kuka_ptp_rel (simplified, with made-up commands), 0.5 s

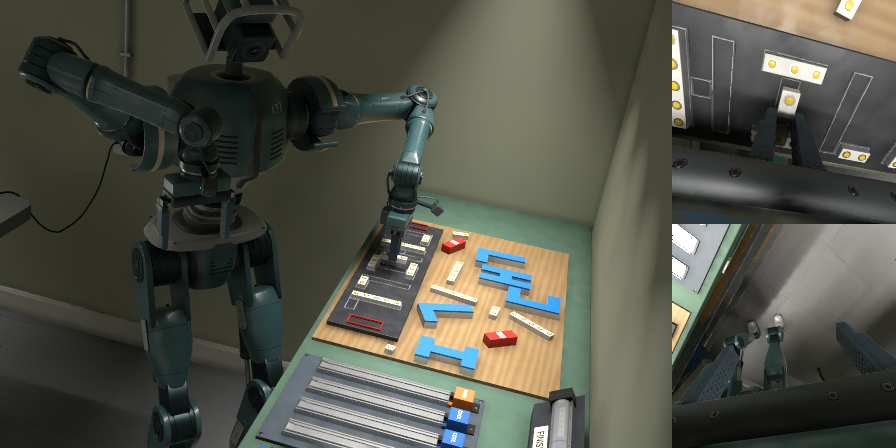R joints -30 133 38 110 -56 78 -138, 406 -265 288, 0 0 -100, 0 -100 0, 110. L joints 82 95 -105 137 -107 75 85, 259 351 66, 0 1 -100, 64 -76 -1, 17. Torso joints 450. Base. Camera 1643 -893 977, -72 55 -42, 56 82 12

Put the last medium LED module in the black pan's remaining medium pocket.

L: PTP_REL {A1 0.01, A2 -0.33, A3 0.04, A4 -0.24, A5 0.19, A6 0.21, A7 0.06}
L: GRIP(10.9)
SET_base({forward 0.6, left -0.5, turn_left -0.06})
